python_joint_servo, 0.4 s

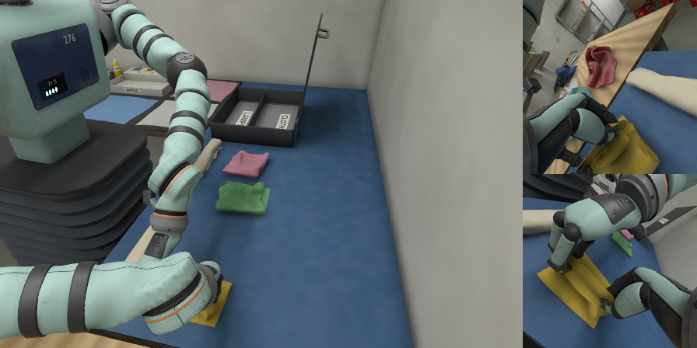R joints 49 57 -51 78 129 -77 -53, 493 -254 36, 0 0 -100, 0 100 0, 0, tips 14 37 103, 18 45 105, 4 46 104. L joints 86 -6 -90 53 106 -41 -18, 405 -249 35, 10 0 -99, 11 99 1, 0, tips 12 -35 103, 18 -45 105, 4 -46 105. Torso joints 266. Base. Camera 662 -528 527, -21 79 -58, 97 25 0
right.servo_j([0.853, 0.996, -0.897, 1.362, 2.252, -1.345, -0.923])
right.gripper.move(0.000)
right.move_thumb(0.014, 0.037, 0.103)
right.move_index(0.018, 0.045, 0.105)
right.move_middle(0.004, 0.046, 0.104)
left.servo_j([1.497, -0.096, -1.567, 0.932, 1.854, -0.718, -0.308])
left.gripper.move(0.000)
left.move_thumb(0.012, -0.035, 0.103)
left.move_index(0.018, -0.045, 0.105)
left.move_middle(0.004, -0.046, 0.105)
torso.move(0.266)
base.move(0.000, 0.000, 0.000)

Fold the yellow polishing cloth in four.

right.servo_j([0.846, 0.994, -0.874, 1.371, 2.284, -1.342, -0.935])
right.move_thumb(0.015, 0.045, 0.099)
right.move_index(0.017, 0.038, 0.102)
right.move_middle(0.004, 0.045, 0.103)
left.servo_j([1.544, -0.072, -1.598, 0.985, 1.838, -0.736, -0.209])
left.move_thumb(0.014, -0.046, 0.099)
left.move_index(0.017, -0.038, 0.102)
left.move_middle(0.004, -0.042, 0.103)
